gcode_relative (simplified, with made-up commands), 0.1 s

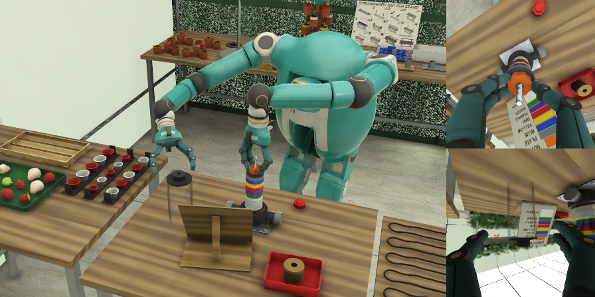R 679 -172 148, 53 68 -50, -79 61 -1, 109, tips 0 -64 146, 12 63 147, -12 63 147. L 590 88 203, 1 -1 -100, 21 98 -1, 30, tips 0 24 145, 12 -23 147, -12 -22 146. Base. Camera 1661 782 975, -69 -53 -49, -61 79 1

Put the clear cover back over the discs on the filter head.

T1 G91 G1 X0.0 Y0.0 Z0.0 A0.0 B0.0 C0.0 S109.3
T2 G91 G1 X0.0 Y0.0 Z0.0 A0.2 B0.0 C-12.7 S14.3
T2 M100 (thumb) 0.0 -2.1 -1.5
T2 M100 (index) 0.0 1.5 -1.0
T2 M100 (middle) 0.0 1.5 -1.0
